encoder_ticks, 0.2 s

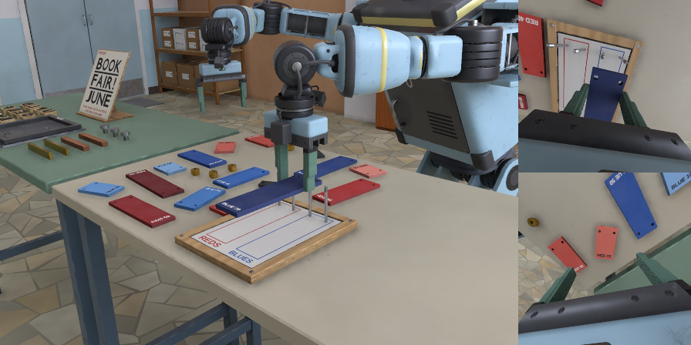R joints 129 49 -104 92 -81 88 -39, 540 -302 128, -1 -1 -100, 99 -16 -1, 110. L joints 119 32 -94 57 94 -90 41, 649 295 110, 1 -1 -100, -27 96 -1, 55. Torso joints 423. Base. Camera 1081 1047 434, -41 -85 -33, -89 45 -5
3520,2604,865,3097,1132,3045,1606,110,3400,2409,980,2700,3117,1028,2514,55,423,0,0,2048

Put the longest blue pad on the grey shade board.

3522,2605,866,3099,1132,3046,1607,110,3416,2426,953,2737,3136,1041,2536,40,422,0,0,2048
